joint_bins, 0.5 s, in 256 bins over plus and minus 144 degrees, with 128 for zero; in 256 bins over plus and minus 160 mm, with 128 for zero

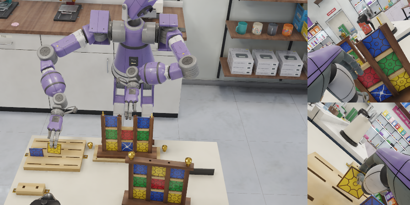R joints 68 64 -79 92 -6 -30 84, 585 -355 84, 43 -11 -90, 90 5 43, 0, tips 20 65 112, 21 76 126, 4 76 126, -10 38 59. L joints 102 23 -108 123 16 -94 109, 477 0 193, 41 0 -91, -91 -1 -41, 37, tips 15 -21 124, 24 -73 125, 6 -73 126, -10 -40 65. Torso joints 492. Base. Camera 2001 85 1367, -81 2 -58, -1 100 5

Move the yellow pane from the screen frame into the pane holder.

128 128 128 128 128 128 128 0 128 128 128 128 128 128 128 128 128 128 128 128 128 128 128 128 128 128 128 50 133 100 119 127 115 128 127 114 128 128 129 125 128 128 128 128
